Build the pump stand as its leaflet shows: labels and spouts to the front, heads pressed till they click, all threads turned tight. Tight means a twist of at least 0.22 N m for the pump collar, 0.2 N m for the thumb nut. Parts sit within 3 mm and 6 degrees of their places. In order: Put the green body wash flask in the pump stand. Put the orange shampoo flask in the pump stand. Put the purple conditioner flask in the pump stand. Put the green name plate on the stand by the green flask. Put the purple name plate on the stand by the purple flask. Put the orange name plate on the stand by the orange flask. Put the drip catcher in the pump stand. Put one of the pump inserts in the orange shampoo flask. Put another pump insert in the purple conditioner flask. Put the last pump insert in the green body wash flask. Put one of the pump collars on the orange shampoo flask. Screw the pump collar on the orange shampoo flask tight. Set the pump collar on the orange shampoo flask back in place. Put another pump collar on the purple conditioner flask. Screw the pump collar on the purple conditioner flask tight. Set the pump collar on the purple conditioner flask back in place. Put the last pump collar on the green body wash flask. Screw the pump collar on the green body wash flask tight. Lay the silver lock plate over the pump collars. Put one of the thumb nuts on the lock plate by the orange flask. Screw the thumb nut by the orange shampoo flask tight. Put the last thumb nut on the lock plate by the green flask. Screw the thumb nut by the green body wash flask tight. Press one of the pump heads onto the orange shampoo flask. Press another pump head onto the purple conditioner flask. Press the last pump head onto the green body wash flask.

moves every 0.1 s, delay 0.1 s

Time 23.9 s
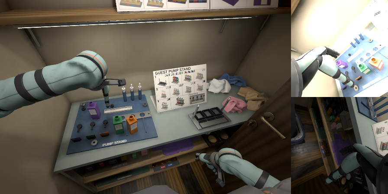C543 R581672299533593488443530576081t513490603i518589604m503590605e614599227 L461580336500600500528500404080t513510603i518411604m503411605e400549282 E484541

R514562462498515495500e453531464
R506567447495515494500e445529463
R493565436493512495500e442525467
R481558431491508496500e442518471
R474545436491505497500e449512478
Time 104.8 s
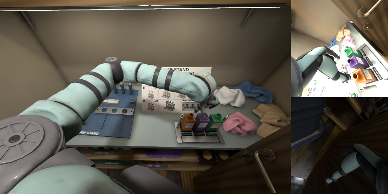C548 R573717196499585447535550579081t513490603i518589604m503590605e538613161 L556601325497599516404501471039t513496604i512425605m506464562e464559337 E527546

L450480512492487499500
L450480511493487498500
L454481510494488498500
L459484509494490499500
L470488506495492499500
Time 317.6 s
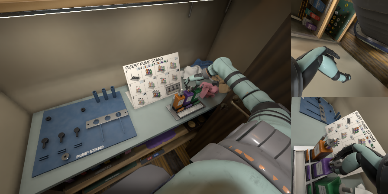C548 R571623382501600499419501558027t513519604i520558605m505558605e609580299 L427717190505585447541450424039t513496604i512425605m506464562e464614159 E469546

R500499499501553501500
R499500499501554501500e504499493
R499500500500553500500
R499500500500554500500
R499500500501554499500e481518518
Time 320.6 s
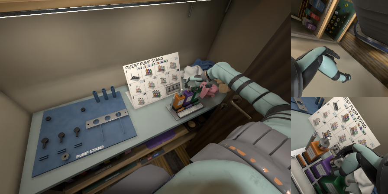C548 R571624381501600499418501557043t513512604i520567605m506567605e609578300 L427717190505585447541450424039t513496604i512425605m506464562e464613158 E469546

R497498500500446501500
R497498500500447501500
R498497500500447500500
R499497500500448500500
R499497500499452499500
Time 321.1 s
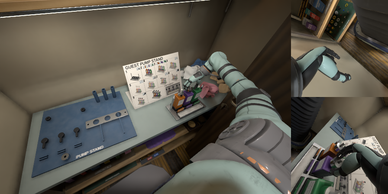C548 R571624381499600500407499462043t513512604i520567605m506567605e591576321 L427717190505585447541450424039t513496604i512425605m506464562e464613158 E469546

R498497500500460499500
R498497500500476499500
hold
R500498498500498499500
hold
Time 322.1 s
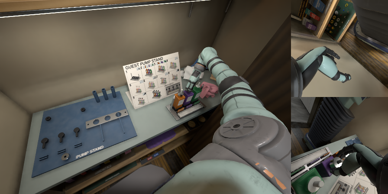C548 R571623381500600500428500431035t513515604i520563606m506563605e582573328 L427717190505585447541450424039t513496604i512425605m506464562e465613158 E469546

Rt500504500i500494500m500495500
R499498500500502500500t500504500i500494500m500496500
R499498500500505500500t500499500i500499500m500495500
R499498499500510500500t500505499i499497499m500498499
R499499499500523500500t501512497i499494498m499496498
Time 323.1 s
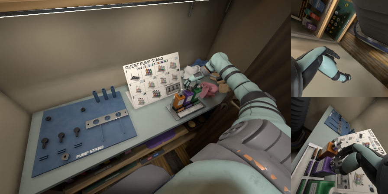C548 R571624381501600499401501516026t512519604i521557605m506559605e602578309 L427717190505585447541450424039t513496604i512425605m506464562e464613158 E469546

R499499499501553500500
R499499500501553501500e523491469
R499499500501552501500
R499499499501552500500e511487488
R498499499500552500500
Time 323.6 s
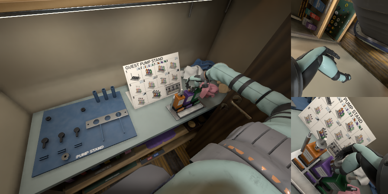C548 R571624381501600499460501591026t512519604i521556605m506559605e613572296 L427717190505585447541450424039t513496604i512425605m506464562e464613159 E469546

R498499500500552500500e495508504
R499499501501553500500
R499499501501553499500
R499499500500553499500
R499499500500552499500
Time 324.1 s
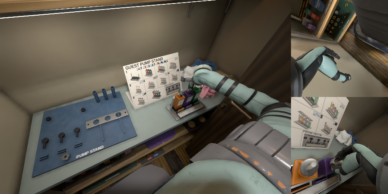C548 R571624381499600499554501584026t512519604i521556605m506559605e606579303 L427717190505585447541450424039t513496604i512425605m506464562e464614159 E469546

R499499500500547498500
R499498500500540498500
R499498500500524499500
hold
hold
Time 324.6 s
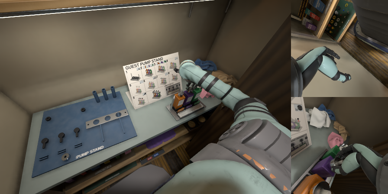C548 R571624381499600500591501542026t512519604i521556605m506559605e596585312 L427717190505585447541450424039t513496604i512425605m506464562e465614158 E469546

R499498499
Rt502512497i499494498m499494498
Rt501504500i500498500m500498500
R499498500499499499500t500499500i500501500m500501500
R499498499500496500500t500499500i500501500m500501500
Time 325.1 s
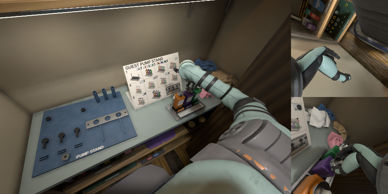C548 R571624381500600500591500542028t512518605i521557605m506560605e596585312 L427717190505585447541450424039t513496604i512425605m506464562e464614159 E469546

R499498499500491500500t500499500i500502500m500502500
R500498499500478500500t500498500i500502500m500502500
R500499499500465500500t500495500i500507500m500506500
R500499499500455500500t500494500i500508500
R500498499500449501500t500496500i499506500
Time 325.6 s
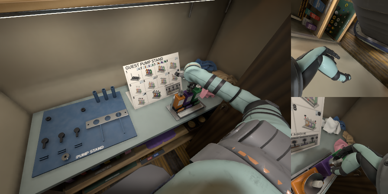C548 R571624381500600499559501580039t512513605i521564605m505565605e605580305 L427717190505585447541450424039t513496604i512425605m506464562e465614158 E469546

R499497500501447501500
R499497500501446501500m500501500
R499498500500446501500
R499498500501447501500e506490495
R500498501501448501500
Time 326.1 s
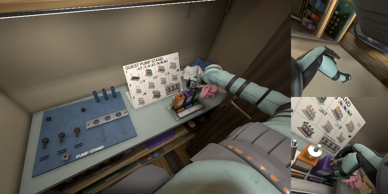C548 R571624381501600499464501593043t512511605i520567605m505567605e614571296 L427717190505585447541450424039t513496604i512425605m506464562e464614159 E469546

R500498501500448501500
R499498501500447501500
R498498501500447501500
R497498501500447501500
R497498500500447501500
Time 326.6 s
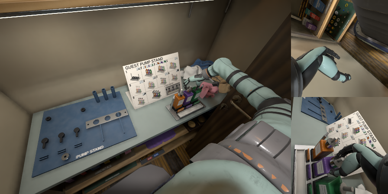C548 R571624381500600500402500521043t512511605i520567605m505567605e604576308 L427717190505585447541450424039t513496604i512425605m506464562e464614159 E469546

R498497500499446500500
R498497500499447500500
R499497500500452500500
R499498499500460499500
R499498499500476498500
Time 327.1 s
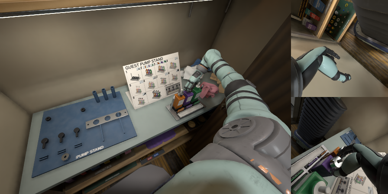C548 R571624381499600500424499435043t512511605i520567605m505567605e584573327 L427717190505585447541450424039t513496604i512425605m506464562e465614158 E469546

hold
hold
hold
hold
hold
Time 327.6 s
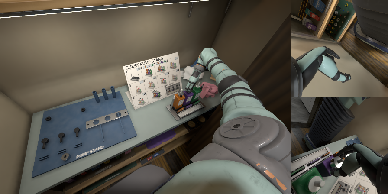C548 R571624381500600500428500430043t512511605i520567605m505567605e581573329 L427717190505585447541450424039t513496604i512425605m506464562e464614158 E469546

Rt500506500i500495500m500495500
R499498499500501500500
Ri500495500m500495500
R499498499500501500500t500505500i500495500m500495500
R499499499500502500500t500504500i500495500m500495500
R499499499500502500500t500504500i500495500m500495500
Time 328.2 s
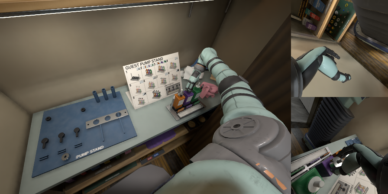C548 R571624381500600500427500431030t512517605i520560605m505560605e582573328 L427717190505585447541450424039t513496604i512425605m506464562e464614158 E469546

R500498499500505500500i500499499m500499499
R500499499500510500500t501510498i499496499m500497499
R499499499500523500500t502517496i499494499m500494498
R499498499500536500500t502517495i499492498m500493497
R500498499500545500500t502517496i499490498m499491497
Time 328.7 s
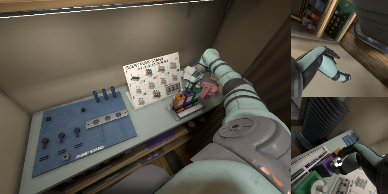C548 R571624381501600499412500453027t512519604i520559605m506559605e591575322 L427717190505585447541450424039t513496604i512425605m506464562e465614158 E469546

R500498499501550500500e540508460
R500498499501552501500
R500498499501553501500t503517496
R499499500501553500500
R499499500501552500500e523484472
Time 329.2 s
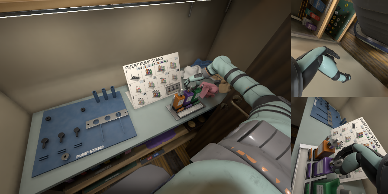C548 R571624381501600499411501545027t512519605i520558605m505559605e609574302 L427717190505585447541450424039t513496604i512425605m506464562e464613158 E469546

R499499499501552501500
R499499499501552501500e511479490
R498500499500552500500
R498499500500552500500
R499499501501553499500
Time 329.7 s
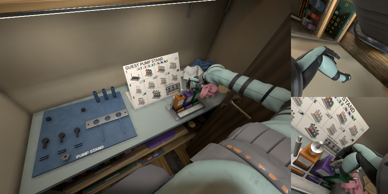C548 R571624381500600498487502599027t512519605i520558605m505559605e613568298 L427718190505585447541450424039t513496604i512425605m506464562e464614159 E469546

R499499501501553499500e483521519
R499499500501553499500
R499499500500552499500
R499499500500548499500
R499498500499540498500
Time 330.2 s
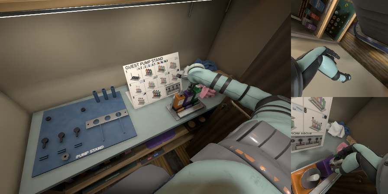C548 R571624381498600500575501566026t512519605i520558605m505558605e602578310 L427717190505585447541450424039t513496604i512425605m506464562e465613158 E469546

R498498500499523498500
hold
hold
R500498499
Rt502513497i499493499m500494499
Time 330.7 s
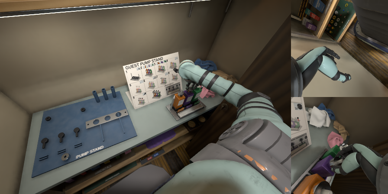C548 R571624381500600500591500542026t512519605i520558605m505558605e597580314 L427717190505585447541450424039t513496604i512425605m506464562e465613158 E469546

Rt501504499i499498499m500498499
R499498500500499500500t500499500i500501500m500501500
R499498500500496500500t500499500i500501500
R499498499500491500500t500499500i500502500m500502500
R500499499500478500500t500498500i500502500m500502500
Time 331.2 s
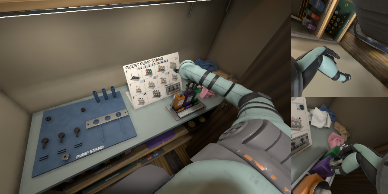C548 R571624381500600499588500548031t512517605i521560606m505560605e599579313 L427717190505585447541450424039t513496604i512425605m506464562e465613158 E469546

R500499499500465500500t500495500i500506500m500506500
R500498499501455501500t500494500i500506500m500506500
R499498499500449501500t500496500
R499497499500447500500
R499498499501447501500m501501500
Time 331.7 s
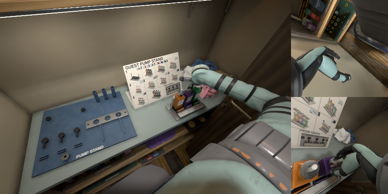C548 R571624381500600499523501597043t512512605i520567606m505567605e611571301 L427717190505585447541450424039t513496604i512425605m506464562e464613159 E469546

R499498500500448501500
R499498501500449501500e506487494
R500498501501450501500
R500498502501450501500
R499498501500449501500
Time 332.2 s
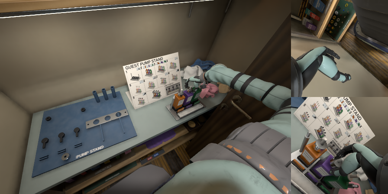C548 R572625381501600499433501575043t512511605i520567605m506567605e613568299 L427717190505585447541450424039t513496604i512425605m506464562e464614159 E469546

R498498500500447501500
R497498500500447501500
R497498500499447501500
R498498500499447500500
R498497500500447500500
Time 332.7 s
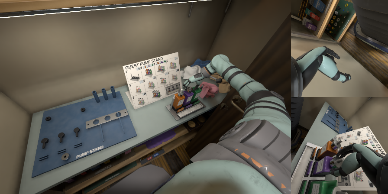C548 R571625381499600500401499485043t512511605i520567605m506567605e597575316 L427717190505585447541450424039t513496604i512425605m506464562e464614158 E469546

R498497500500451499500
R499497500500458499500
R499497499499473498500
R499498499499489498500
hold
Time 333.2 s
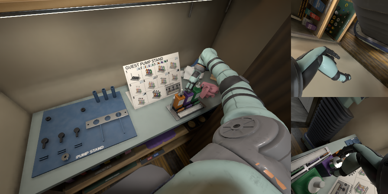C548 R571624381500600500429499430043t512511605i520567605m506567605e582572329 L427717190505585447541450424039t513496604i512425605m506464562e465614158 E469546

hold
hold
hold
R499498499500501500500t500505500i500495500m500495500
hold
R500498499500501500500t500505500i500494500m500495500
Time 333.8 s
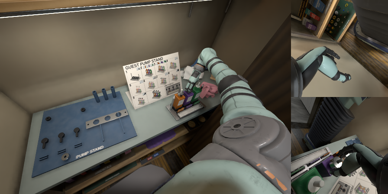C548 R571624381500600499428499430039t512513605i520565606m506565605e581572329 L427717190505585447541450424039t513496604i512425605m506464562e465614158 E469546

R500498499500502500500t500505500i500494500m500495500
Rt500505500i500494500m500495500
R499499499501502500500t500505500i500494500m500495500
R499499499501505500500t500504499i499498499m500499499
R500499499500510500500t501510497i499496498m500497498
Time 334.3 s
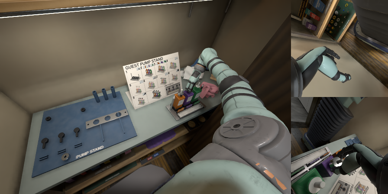C548 R571624381500600500426500433029t512517605i521558606m506559606e583573328 L427717190505585447541450424039t513496604i512425605m506464562e465614158 E469546

R500499500500523500500t502516496i499493498m499494498
R499498500500536500500t502517496i499492498m499492498
R499498499500545500500i499491498
R500499498500550500500
R500498498500552500500
